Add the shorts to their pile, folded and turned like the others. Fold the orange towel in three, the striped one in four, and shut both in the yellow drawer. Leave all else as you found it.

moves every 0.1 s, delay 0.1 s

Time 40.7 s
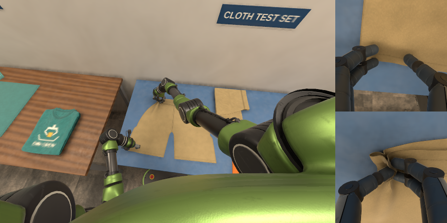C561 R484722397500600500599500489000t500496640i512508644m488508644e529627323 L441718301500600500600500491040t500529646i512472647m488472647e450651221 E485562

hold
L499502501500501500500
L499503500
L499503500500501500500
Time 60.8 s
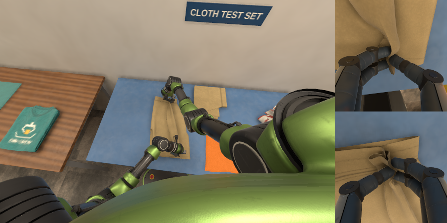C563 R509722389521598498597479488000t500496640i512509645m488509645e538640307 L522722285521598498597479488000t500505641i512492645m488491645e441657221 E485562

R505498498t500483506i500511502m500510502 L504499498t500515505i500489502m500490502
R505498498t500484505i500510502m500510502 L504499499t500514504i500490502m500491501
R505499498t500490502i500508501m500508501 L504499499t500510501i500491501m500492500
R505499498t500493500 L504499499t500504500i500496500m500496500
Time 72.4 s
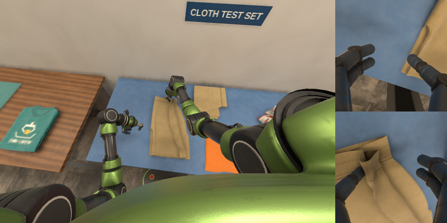C563 R520720386530595492592469476079t500451645i512548647m488547647e541643304 L450693315500600500598500522050t500534646i512467647m488467647e446657228 E485562

R507499496500503500500
R507499495500503500500
R507500495500503500500
R506500494500503500500
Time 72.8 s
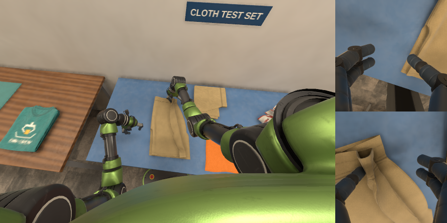C563 R522720385529595491591469473079t500451645i512548647m488547647e542644302 L450693315500600500598500522050t500534646i512467647m488467647e446657228 E485562

R506500494500503499500
R506499494
R506499495500502500500
R506499494500503500500
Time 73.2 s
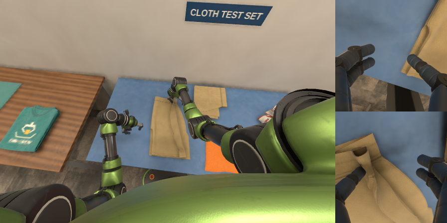C563 R524720383530595490590469471079t500451645i512548647m488547647e543645300 L450693315500600500598500522050t500534646i512467647m488467647e446657228 E485562

R506499494500503500500
R506499494500503500500
R506499494
R506499494500502500500
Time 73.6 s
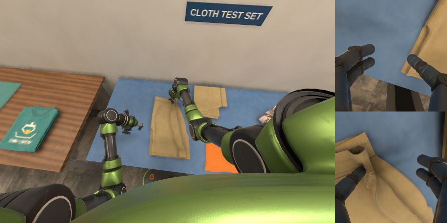C563 R526720381529595489590469468079t500451645i512548647m488547647e544647298 L450693315500600500598500522050t500534646i512467647m488467647e446657228 E485562

R506499493500502500500
R505499493500503500500
R505500493500503500500
R505499494
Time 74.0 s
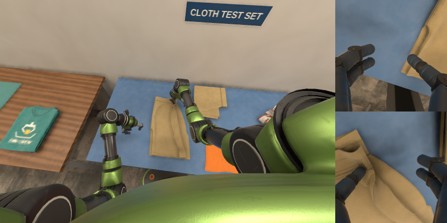C563 R527720379529595489589469465080t500451645i512548647m488547647e545648296 L450693315500600500598500522050t500534646i512467647m488467647e446657228 E485562

R504500496500502500500
hold
hold
hold
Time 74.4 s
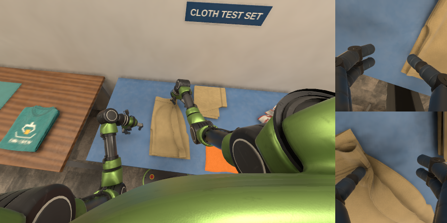C563 R528720379528595488588469464080t500451645i512548647m488547647e545648295 L450693315500600500598500522050t500534646i512467647m488467647e446657228 E485562

R501499496
R503498493500501500500
R504498489
R505498488500502499500
R505498486500502499500
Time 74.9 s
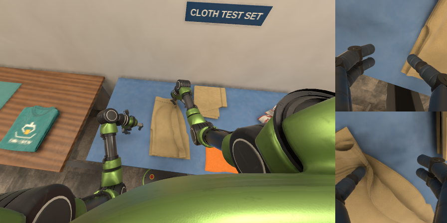C563 R529720377528595488588469463080t500451645i512548647m488547647e546650292 L450693315500600500598500522050t500534646i512467647m488467647e446657228 E485562

R505498485500503500500
R505498484
R506498482500503500500
R506498482
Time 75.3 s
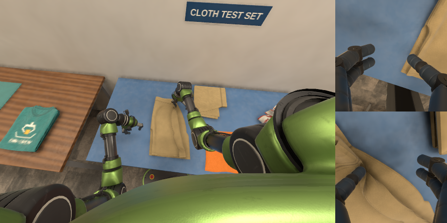C563 R531719372528595487587469461080t500451645i512548647m488547647e547652287 L450693315500600500598500522050t500534646i512467647m488467647e446657228 E485562

R506498481500503499500
R506499480501503500500
R507499479500503500500
R507499478
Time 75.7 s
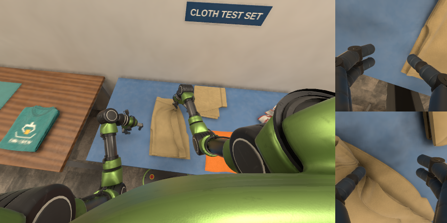C563 R533719366528595487585469458080t500451645i512548647m488547647e548654280 L450693315500600500598500522050t500534646i512467647m488467647e446657228 E485562

R507499478
R506500477500501500500
R506500478
R506500478
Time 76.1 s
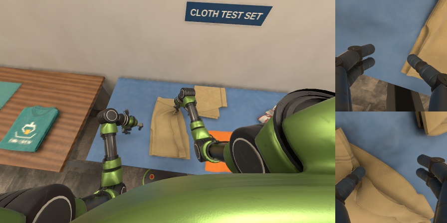C563 R535719359528595486585469456080t500451645i512548647m488547647e550656273 L450693315500600500598500522050t500534646i512467647m488467647e446657228 E485562

R506500478
R505499479
R505499479
R505499480
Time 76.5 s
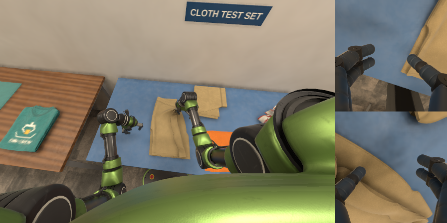C563 R536719353527595486584469456080t500451645i512548647m488547647e551657267 L450693315500600500598500522050t500534646i512467647m488467647e446657229 E485562

R505500480
R504500481
R503500483
R503499484
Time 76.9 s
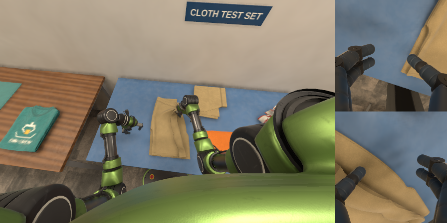C563 R538719347527595486584469456080t500451645i512548647m488547647e552657261 L450693315500600500598500522050t500534646i512467647m488467647e446657229 E485562

R503499487
R502499490
hold
hold
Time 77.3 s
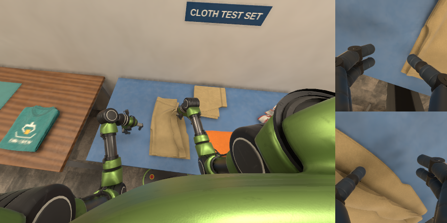C563 R539719343528595486584469456080t500451645i512548647m488547647e553657257 L450693315500600500598500522050t500534646i512467647m488467647e446657229 E485562

hold
hold
R500494499500498500500
R499489499500497500500
R499484499500495500500
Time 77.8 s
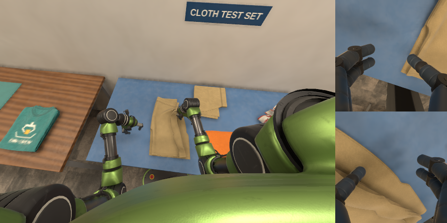C563 R539717342528595487585469457080t500451645i512548647m488547647e553657257 L450693315500600500598500522050t500534646i512467647m488467647e446657229 E485562

R498483499500495500500
R497484499500494500500
R495487499500493500500
R492491499500492500500
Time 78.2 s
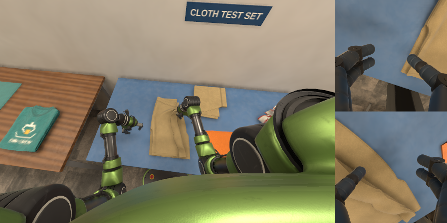C563 R538712342529595488588469463080t500451645i512548647m488547647e553657257 L450693315500600500598500522050t500534646i512467647m488467647e446657229 E485562

R488494497500491500500
R483496496500491500500
R479497495500490500500
R475498494500490500500
